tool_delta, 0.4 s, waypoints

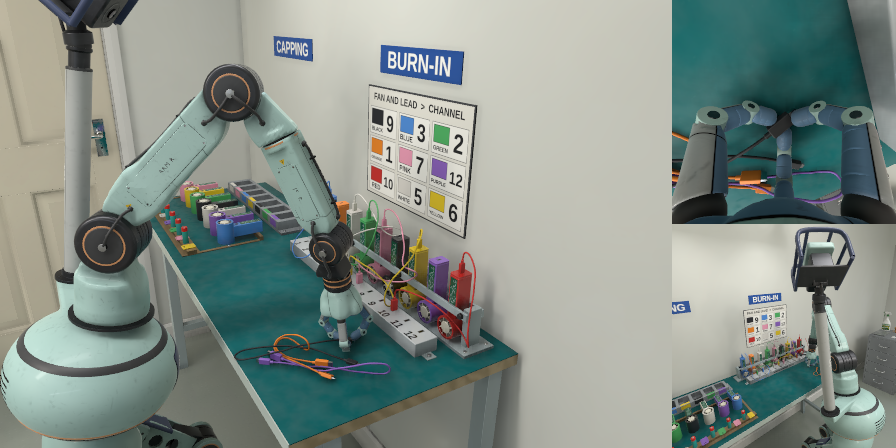R 22 683 1015, 13 99 6, 82 -8 -56, 17, tips 0 -18 132, 15 9 130, -12 8 132. Base. Camera 683, 0 37 93, 100 1 0

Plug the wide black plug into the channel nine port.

R499499497501499500483t500504498i495497499m505496496 B500500500
